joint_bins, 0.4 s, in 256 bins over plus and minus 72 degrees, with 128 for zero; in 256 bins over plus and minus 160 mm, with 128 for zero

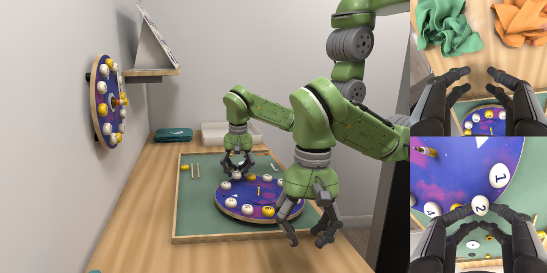R joints -20 -3 53 62 97 164 133, 487 -86 74, -3 -17 -99, 98 -18 0, 27, tips 19 -18 147, 18 25 147, -18 8 144, -18 -8 144. L joints 22 -27 85 58 112 157 -100, 431 339 123, 0 0 -100, 98 -18 0, 29, tips 19 23 147, 18 -23 146, -18 -23 146, -18 22 146. Torso joints 694. Base. Camera 643 784 463, -5 -96 -29, -100 6 -2

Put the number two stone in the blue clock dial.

128 130 121 132 131 124 130 25 128 128 128 128 128 128 128 128 128 128 128 128 128 128 128 128 128 128 128 59 128 128 128 128 128 128 128 128 128 128 128 128 128 128 128 128
